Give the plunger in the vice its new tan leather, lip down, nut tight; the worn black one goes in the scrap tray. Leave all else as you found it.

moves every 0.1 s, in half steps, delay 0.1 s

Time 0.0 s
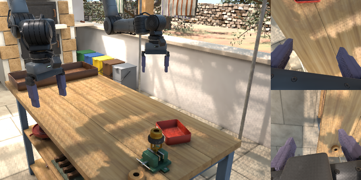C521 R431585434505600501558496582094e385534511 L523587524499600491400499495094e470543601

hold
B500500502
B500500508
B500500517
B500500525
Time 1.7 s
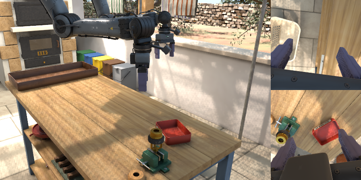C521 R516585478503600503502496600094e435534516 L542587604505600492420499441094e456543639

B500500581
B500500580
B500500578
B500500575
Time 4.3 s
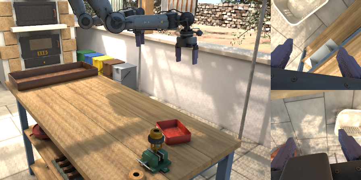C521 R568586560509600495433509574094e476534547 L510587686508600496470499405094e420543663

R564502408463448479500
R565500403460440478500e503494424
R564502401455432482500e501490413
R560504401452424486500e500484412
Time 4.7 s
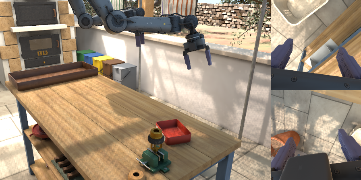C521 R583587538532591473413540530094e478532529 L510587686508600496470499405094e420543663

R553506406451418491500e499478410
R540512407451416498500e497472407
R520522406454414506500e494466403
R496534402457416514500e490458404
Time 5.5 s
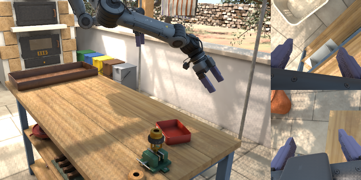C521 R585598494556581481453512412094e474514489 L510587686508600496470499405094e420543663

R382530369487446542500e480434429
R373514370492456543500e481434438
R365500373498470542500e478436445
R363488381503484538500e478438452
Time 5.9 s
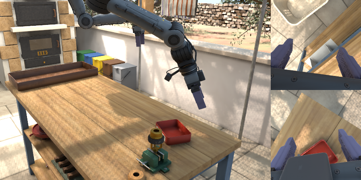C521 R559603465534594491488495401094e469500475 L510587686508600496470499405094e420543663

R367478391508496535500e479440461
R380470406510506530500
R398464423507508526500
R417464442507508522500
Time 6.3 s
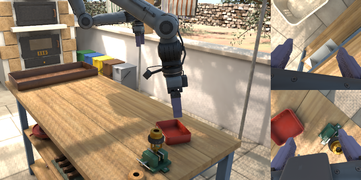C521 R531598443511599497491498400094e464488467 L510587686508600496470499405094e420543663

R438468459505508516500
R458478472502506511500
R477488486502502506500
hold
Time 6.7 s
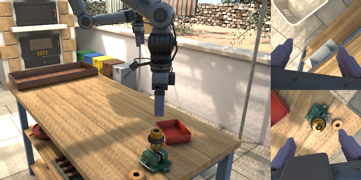C521 R519592435501600500487500401094e463484465 L510587686508600496470499405094e420543663

hold
R500500500
hold
L500504500
R500498500e501498497 L500508500e500508500
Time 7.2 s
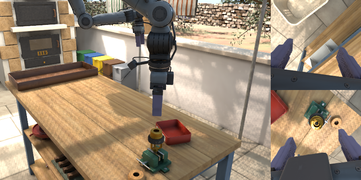C521 R519592435500600500487500401094e463484465 L510587686508600496470499405094e420543663

Re499498496 L500510500e500512500
Re497502495 L500512500e500516500
Re497500495 L500516500e500518500
Re498500494 L500520500e500520500
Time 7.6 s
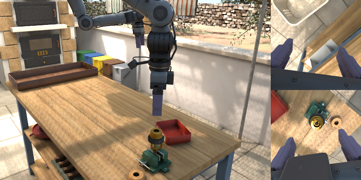C521 R518591435500600500487500401094e462483464 L510590686508600496470499405094e420547663

Re498500494 L500522500e500522500
Re497498492 L500526500e500526500
Re497500495 L500528500e500530500
Re497500495 L500530500e500532500
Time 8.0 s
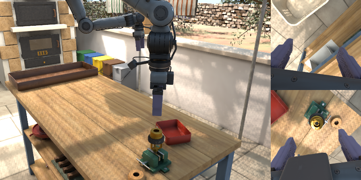C521 R519591435500600500487500401094e461483463 L510595686508600496470499405094e420550663

R500498500e498498494 L500532500e500534500
Re499496496 L500536500e500536500
Re499496498 L500538500e500538500
Re499498498 L500540500e500540500
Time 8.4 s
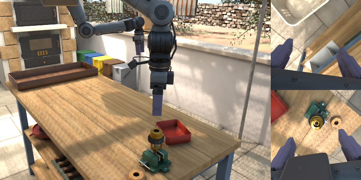C521 R519591435500600500487500401094e461482461 L510604686508600496470499405094e420560663

Re497500499 L500540500e500540500
Re498500501 L500542500e500540500
Re498502501 L500544500e500540500
Re497504502 L500544500e500540500
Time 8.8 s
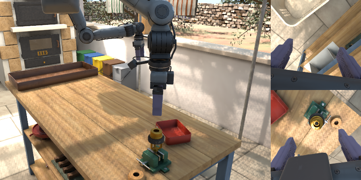C521 R519591435500600500487500401094e460482461 L510612686508600496470499405094e420567663

Re497506502 L500544500e499540498
Re497508502 L500544500e499540498
Re495510503 L500542500e500540500
Re495512503 L500540500e500540500
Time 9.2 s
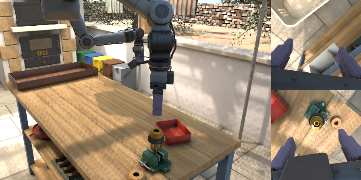C521 R519591435500600500487500401094e459484462 L510623686508600496470499405094e420578663

Re495512503 L500540500e500540500
Re495512503 L500540500e500540500
Re495514503 L500540500e500540500
R500500500e496516505 L500538500e500540500
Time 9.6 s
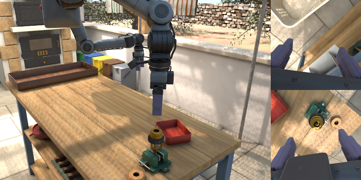C521 R519591435500600500487500401094e457487463 L510632686508600496470499405094e420587663

Re496516505 L500538500e500540500
Re494516506 L500540500e500540500
Re494518506 L500538500e500540500
Re496518505 L500536500e501540502
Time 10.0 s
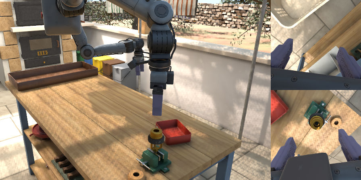C521 R519591435500600500487500401094e456489464 L510640686508600496470499405094e420593663

Re497518507 L500534500e501540502
R500502500e497518507 L500532500e501540502
Re497518507 L500530500e501538502
Re499516506 L500528500e501530502
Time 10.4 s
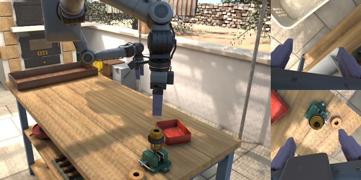C521 R519591435500600500487500401094e455494465 L510648686508600496470499405094e420604663

Re498512504 L500524500e500524500
Re499510503 L500522500e500520500
Re499510503 L500520500e500518500
L500516500e500516500
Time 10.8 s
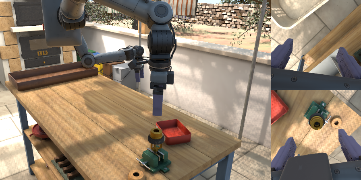C521 R519591435500600500487500401094e454496466 L510653686508600496470499405094e420609663

R500502500 L500512500e499512498
L500508500e499508498
Le500504500
L500502500
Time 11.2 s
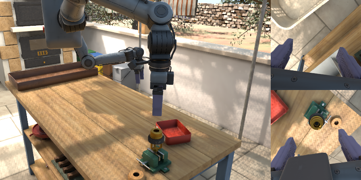C521 R519591435500600500487500401094e454497466 L510654686508600496470499405094e420611663

hold
hold
R497522499500520500489
R496546498500542500473
R496564498501556502500
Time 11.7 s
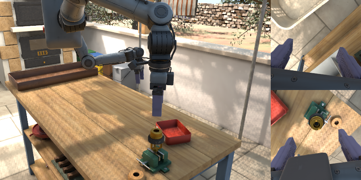C521 R519593435500600500481500402094e454498466 L510654686508600496470499405094e420611663

R496572498501568502464
R499570498498582501500
R499562498498588501479
R499546498499582498500
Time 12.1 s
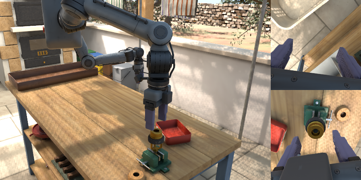C521 R518609434499600500429500430057e455514461 L510654686508600496470499405094e420611663

R500532500499568498460
R500516500500540500460
R499506498500514500460
R496504498500502500490
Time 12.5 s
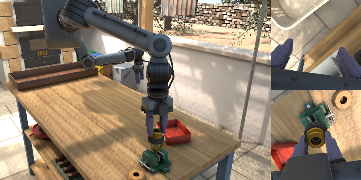C521 R518615434500600500407500464039e455517461 L510654686508600496470499405094e420611663

R496504498500500500490
R496504498500500500490
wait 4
R496504498
hold
hold
R497504499500452500500
R497504499500404500500
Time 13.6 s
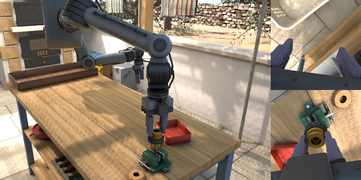C521 R518615434500600500412500453039e455516461 L510654686508600496470499405094e420611663

R497504499500384500500e510478508
R500504500500382500500
R500504500500382500500
R500504500500382500500
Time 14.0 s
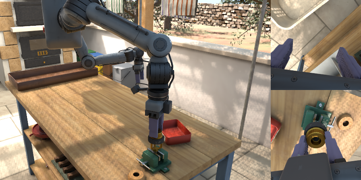C521 R518615434500600500479500402039e457512462 L510654686508600496470499405094e420611663

R498504501500382500500 L500500500
R498504501500382500500
R498504501500382500500e519466519
R499504503500382500500
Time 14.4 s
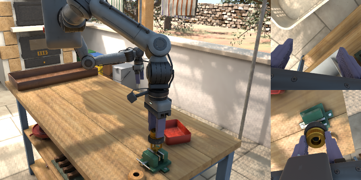C521 R518615434500600500561500421039e460506465 L510654686508600496470499405094e420611663

R499504503500382500500
R499504503500384500500
R499504503500382500500
R499504503500382500500
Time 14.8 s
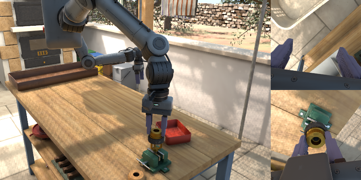C521 R518615434500600500600500496039e465500470 L510655686508600496470499405094e420611663

R499504503500384500500e530476528
R498504504500382500500
R497504502500382500500
R497504502500384500500
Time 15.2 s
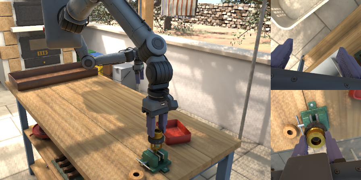C521 R518615434500600500567500575039e471495476 L510654686508600496470499405094e420611663

R497504502500384500500
R497504502500384500500
R497504502500384500500
R497504502500384500500e539502534
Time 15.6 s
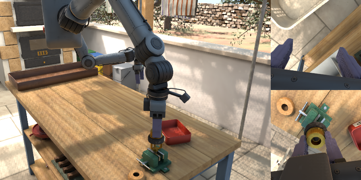C521 R518615434500600500497500600039e476494480 L510654686508600496470499405094e420611663

R497504502498384501500
R496504501498382501500
R496504501498384501500
R497504499498384501500
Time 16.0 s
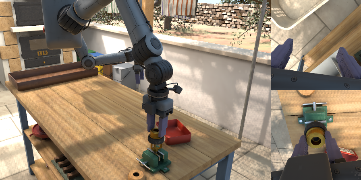C521 R518615434500600501415500553039e485496488 L510654686508600496470499405094e420611663

R497504499498382501500
R497504499498384501500e524514518
R497504499498384501500
R497504499500392500514
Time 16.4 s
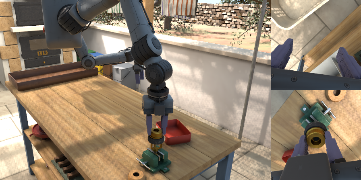C521 R518615434500600500405500469039e491499492 L510654686508600496470499405094e420611663

R497504499500432500500
R498504501498474501500
hold
hold
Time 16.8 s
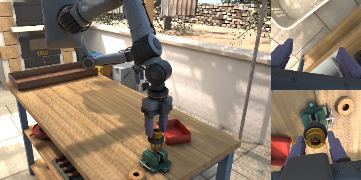C521 R518615434499600500418500442053e493501494 L510654686508600496470499405094e420611663

hold
hold
hold
R500500500500548500500
R502500499500596500500
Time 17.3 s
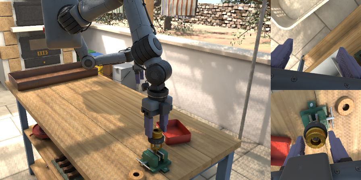C521 R518615434499600500416499446053e492500493 L510654686508600496470499405094e420611663

R500500500500614500500
R499500498500614500500
R500500500499614498500
R498500501500614500500
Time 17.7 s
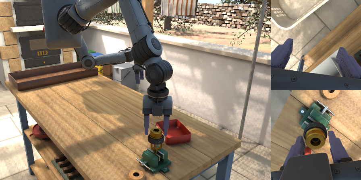C521 R518615434500600500404500528053e485495487 L510654686508600496470499405094e420611663

R500500500500614500500
R502500499498614501500
R500500500498614501500
R500500500500614500500
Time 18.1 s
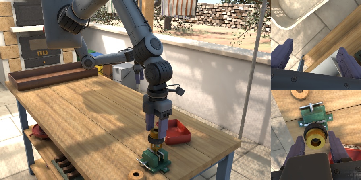C521 R518615434500600500460500592053e477494481 L510654686508600496470499405094e420611663

R500502500500614500500
R500502500498614501500e476508478
R500500500498612501500
R500500500500612500500
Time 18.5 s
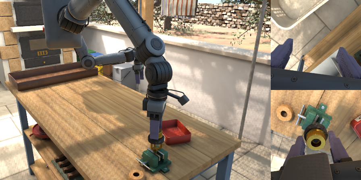C521 R518615434499600500545500589053e471496475 L510654686508600496470499405094e420611663

R500500500500614500500
R500500500498614501500
R501500502498614501500
R500500500500614500500
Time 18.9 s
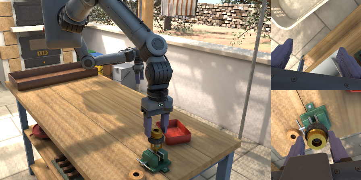C521 R518615434500600500594500534053e466499471 L510655686508600496470499405094e420611663

R500500500500614500500e481524481
R500502500500614500500
R500502500500614500500
R499500498500612500500
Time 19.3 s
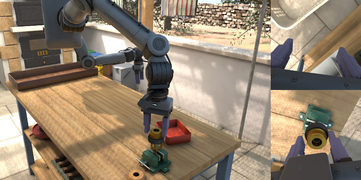C521 R518615434500600500580500440053e459506465 L510654686508600496470499405094e420611663

R500500500498614501500
R500500500500614500500
R500500500500614500500
R500500500501614502500
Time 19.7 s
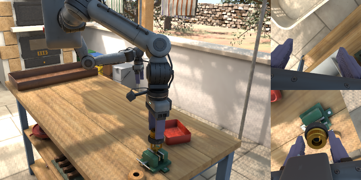C521 R518615434500600500517500402053e457511463 L510654686508600496470499405094e420611663

R500502500500614500500
R500500500500614500500e495510496
R498502501500614500500
R500500500500606500460
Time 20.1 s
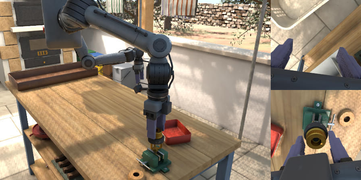C521 R518615434500600500428500431053e455516461 L510654686508600496470499405094e420611663

R503500501500566500460
R500500500500522500460
hold
R500500500500500500460
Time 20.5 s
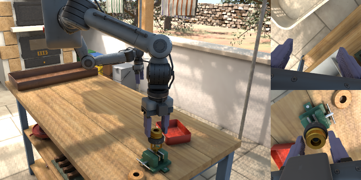C521 R518615434500600500406500465049e455518460 L510654686508600496470499405094e420611663

R499500498500500500490
R499500498500500500490
R499500498500500500490
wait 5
R499500498500452500500
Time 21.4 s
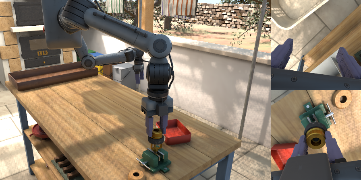C521 R518615434500600500406500465040e454517460 L510654686508600496470499405094e420611663

R499500498500404500500
R500500500500386500500
R500500500500384500500
R500500500500386500500
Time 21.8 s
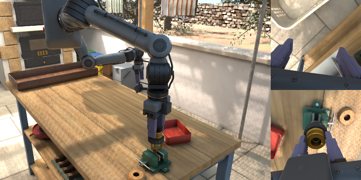C521 R518615434500600500460500409040e456514461 L510654686508600496470499405094e420611663

R500500500500386500500
R500500500500386500500
R501500502500386500500e516470514
R501500502500384500500
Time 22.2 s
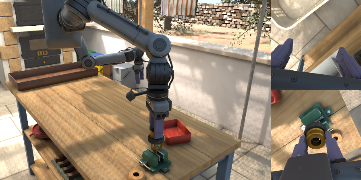C521 R518615434500600500543500410040e458509463 L510654686508600496470499405094e420611663

R499500503500384500500
R499500503500386500500
R499500503500386500500
R499500503500386500500
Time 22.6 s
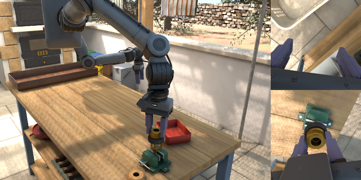C521 R518615434500600500597500476040e462503467 L510655685508600496470499405094e420611663

R498500504500386500500
R498500504500386500500e529470529
R498500504500384500500
R498500504500386500500
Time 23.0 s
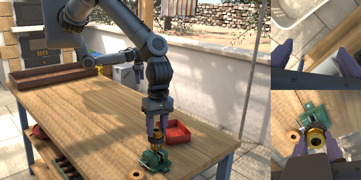C521 R518615434500600500581500559040e468498473 L510655686508600496470499405094e420611663

R496500505501386502500
R495500503501386502500
R495500503501386502500
R495500503501386502500
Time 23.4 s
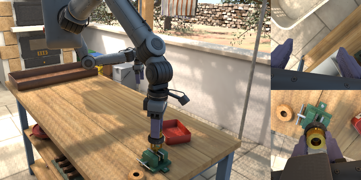C521 R519615434500600500507500600040e474495478 L510654686508600496470499405094e420611663

R494500502501386502500
R496500501501386502500
R496500501501386502500
R496500501500386500500
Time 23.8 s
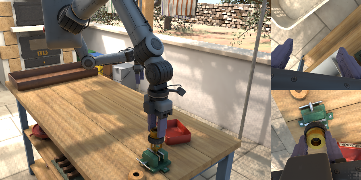C521 R518615434500600500428500569040e481494484 L510654686508600496470499405094e420611663

R496500501500386500500
R497500499498386501500
R497500499498386501500e538518530
R497500499500386500500
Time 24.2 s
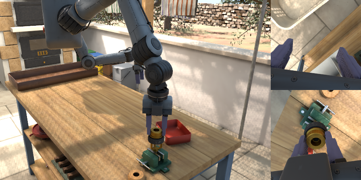C521 R518615434500600500401500489040e489497490 L510654686508600496470499405094e420611663

R497500499500394500513
R499500498500434500500
R499500498500478500500
hold
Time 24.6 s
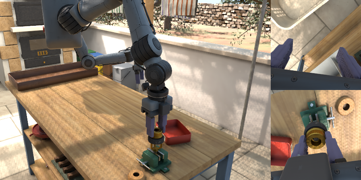C521 R518615434500600500419500442044e493500493 L510654686508600496470499405094e420611663

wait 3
R500500500
hold
hold
R500500500500548500500
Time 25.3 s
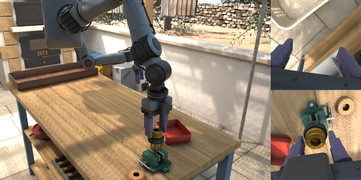C521 R518615434500600500418500442053e492500493 L510654686508600496470499405094e420611663

R500500500500596500500
R500500500500614500500
R500500500500614500500
R500500500500614500500
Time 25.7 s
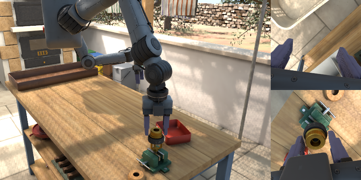C521 R518615434500600500402500518053e486496488 L510654686508600496470499405094e420611663

R501500502498614501500
R500500500498614501500
R500498500500614500500e473496477
R500500500500614500500
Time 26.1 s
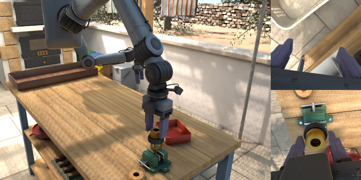C521 R518615434500600500451500587053e479494483 L510654686508600496470499405094e420611663

R502500499500614500500
R500500500500614500500
R500500500498612501500
R500500500498612501500
